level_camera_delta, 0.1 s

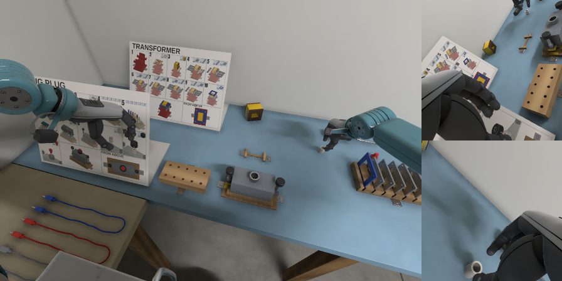R 419 524 460, 0 100 0, 26 0 96, 19, tips 15 23 124, 15 70 125, 6 44 75. L -235 367 332, 0 100 0, -71 0 -70, 37, tips 15 -21 124, 24 -73 125, 7 -73 125. Base. Head 15 48. Camera 576, 0 74 67, 100 0 0

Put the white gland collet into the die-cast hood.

R499506500500500500501t500500500i500500500m500499500 L500500500500500500501t500500500i500500500 B500500500
